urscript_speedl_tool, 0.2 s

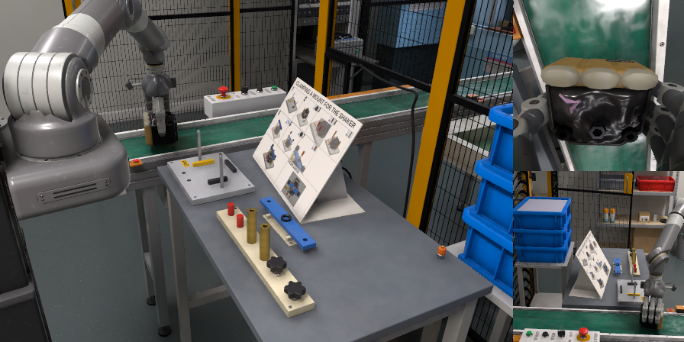R -331 603 1521, 0 100 0, -25 0 97, 118, tips 0 -72 177, 30 69 178, 0 69 178, -30 69 178. Camera 1489, 0 46 89, 100 -1 0

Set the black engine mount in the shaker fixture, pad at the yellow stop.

speedl(in_tool([0.000, -0.007, -0.283, 0.00, 0.00, 0.80]), a=5)
rq_move(82)
set_thumb([0.000, 0.000, 0.000])
set_index([0.000, 0.000, 0.000])
set_middle([0.000, 0.000, 0.000])
set_ring([0.000, 0.000, 0.000])
